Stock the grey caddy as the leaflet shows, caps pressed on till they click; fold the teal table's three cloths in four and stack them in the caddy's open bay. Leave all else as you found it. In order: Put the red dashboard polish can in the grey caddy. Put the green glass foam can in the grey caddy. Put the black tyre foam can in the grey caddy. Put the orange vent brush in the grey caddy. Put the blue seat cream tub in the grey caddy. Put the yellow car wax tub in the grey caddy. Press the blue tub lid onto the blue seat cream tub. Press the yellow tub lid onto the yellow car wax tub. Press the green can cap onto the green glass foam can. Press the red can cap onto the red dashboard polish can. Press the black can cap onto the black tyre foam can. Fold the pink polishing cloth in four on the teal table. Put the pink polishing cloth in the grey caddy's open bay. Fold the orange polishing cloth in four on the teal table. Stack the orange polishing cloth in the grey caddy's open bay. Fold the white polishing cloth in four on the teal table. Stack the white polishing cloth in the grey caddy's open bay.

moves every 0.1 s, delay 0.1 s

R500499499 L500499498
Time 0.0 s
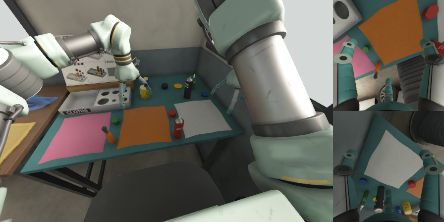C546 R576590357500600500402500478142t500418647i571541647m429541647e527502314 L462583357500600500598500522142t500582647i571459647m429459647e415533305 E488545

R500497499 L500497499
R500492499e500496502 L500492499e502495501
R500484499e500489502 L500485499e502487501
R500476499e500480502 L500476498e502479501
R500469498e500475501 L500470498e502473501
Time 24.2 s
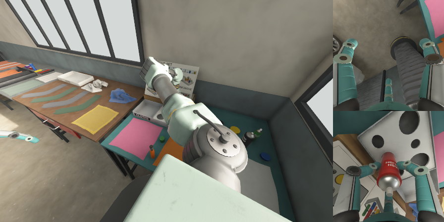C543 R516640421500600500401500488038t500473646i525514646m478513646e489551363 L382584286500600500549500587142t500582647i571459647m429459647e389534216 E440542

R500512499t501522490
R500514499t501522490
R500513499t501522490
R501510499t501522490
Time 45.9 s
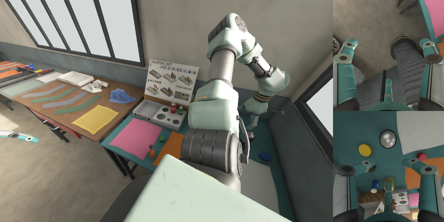C543 R610617354500600500407500464070t500457647i537521646m463521647e551520358 L382584286500600500549500587142t500582647i571459647m429459647e388534216 E440542

R529513477e521532505
R521510483
R512506490
hold
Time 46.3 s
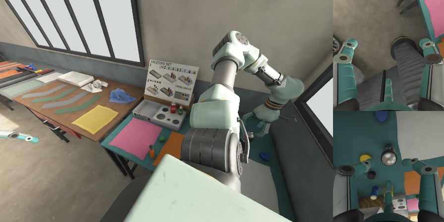C543 R619621348500600500407500463070t500457647i537521646m463521647e558530360 L381584286500600500549500587142t500582647i571459647m429459647e388534216 E440542

R502500497
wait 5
R501499498
hold
hold
R500506499t500502500i498499500m502499500
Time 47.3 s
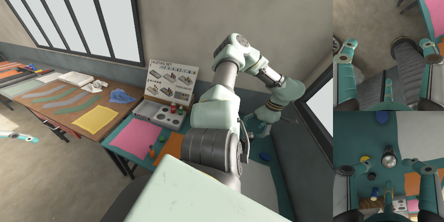C543 R620622347501600500407501463070t500457647i537521646m463521647e559532360 L382584286500600500549500587142t500582647i571459647m429459647e388534216 E440542

R500514499t500507499i492495499m509495498
R500525499t500502500i497498500m503498500
R500532499t500508498i491495498m509495498
R500537498t500499501i503502501m497502501
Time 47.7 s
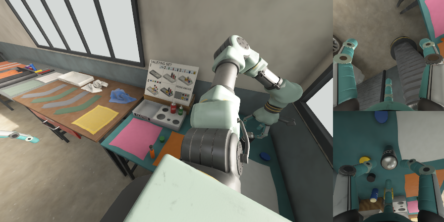C543 R620626347501600500407501463059t500461646i532518646m468518646e560534360 L382584286500600500549500587142t500582647i571459647m429459647e388534216 E440542

R500538498t500498501
R500535498t500496501i505503501
R500531499m498501500e506523502
R500524499e503518502
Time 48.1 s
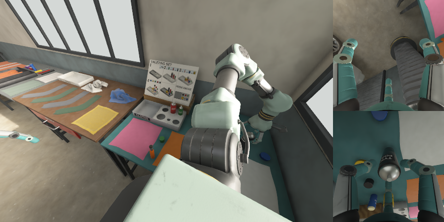C543 R620638347500600500407500463063t500461647i534520647m466520647e564540360 L382584286500600500549500587142t500582647i571459647m429459647e388534216 E440542

R501517498
hold
hold
hold
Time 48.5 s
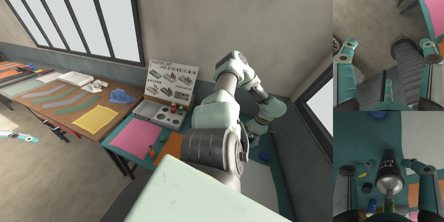C543 R620645347501600500407500463064t500460647i535520647m466520646e565545361 L381584286500600500549500587142t500582647i571459647m429459647e388534216 E440542

hold
Rt500505500i496498500m504497500
R500499499
Rt500505500i496497500m504498500
Rt500505500i496497500m504498500
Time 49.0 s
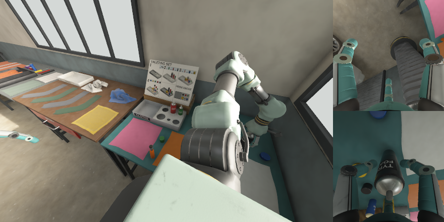C543 R620645347501600500407501463058t500463647i532519647m468518646e565546361 L381584286500600500549500587142t500582647i571459647m429459647e388534216 E440542

Rt500505500i496497500m504498500
Rt500505500i500501500m504498500
Rt500501500i501500500m504498500
Rm501499500
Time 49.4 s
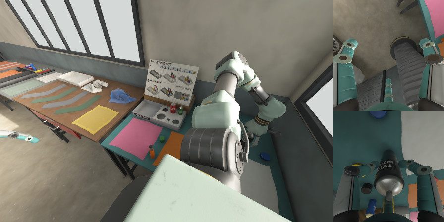C543 R620645347501600500407501463050t500468647i530517647m472516646e565546361 L381584286500600500549500587142t500582647i571459647m429459647e388534216 E440542

Rt500510497i487492496m510494496
Rt500519493i476486490m521488490
Rt500526489i468482484m528483484
Ri470482484
